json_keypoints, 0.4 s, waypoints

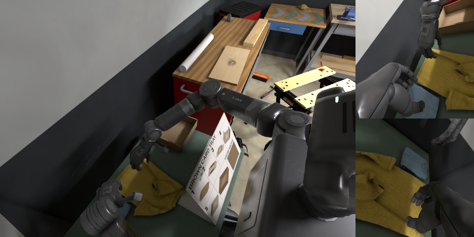R 515 -63 886, 5 -9 -99, 33 94 -7, 33, tips 15 23 125, 21 71 126, 4 71 125, -13 71 122, -27 73 110. L 481 122 983, 0 0 -100, -75 66 0, 47, tips 15 -16 125, 21 -78 125, 4 -78 126, -12 -78 122, -28 -80 109. Base. Camera 170 188 1689, 31 -57 -76, -89 -46 -2
{"right": {"points": [508.7, -52.9, 1005.8, 506.1, -88.4, 888.2, 523.4, -38.4, 884.6], "thumb": [14.7, 22.8, 124.6], "index": [21.1, 70.7, 125.5], "middle": [4.2, 71.0, 125.4], "ring": [-12.9, 71.2, 121.6], "little": [-27.3, 73.0, 109.7]}, "left": {"points": [480.6, 122.0, 1103.2, 455.6, 144.4, 983.3, 505.4, 100.2, 983.2], "thumb": [14.7, -16.3, 124.5], "index": [21.0, -77.7, 125.4], "middle": [4.0, -78.0, 125.6], "ring": [-12.3, -77.8, 121.9], "little": [-27.7, -80.2, 109.4]}, "base": [0.0, 0.0, 0.000]}

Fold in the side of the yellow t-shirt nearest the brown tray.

{"right": {"points": [566.4, -117.7, 974.8, 581.4, -148.4, 856.6, 591.6, -94.3, 856.6], "thumb": [14.7, 21.8, 124.6], "index": [21.1, 71.7, 125.5], "middle": [4.2, 72.0, 125.4], "ring": [-12.8, 72.0, 121.6], "little": [-27.3, 74.6, 109.7]}, "left": {"points": [480.7, 121.8, 1103.1, 455.5, 144.3, 983.2, 505.7, 99.8, 983.1], "thumb": [14.8, -15.5, 124.5], "index": [21.0, -78.1, 125.4], "middle": [4.1, -78.1, 125.5], "ring": [-12.3, -78.0, 121.9], "little": [-28.0, -80.6, 109.4]}, "base": [0.2, -0.2, 0.000]}
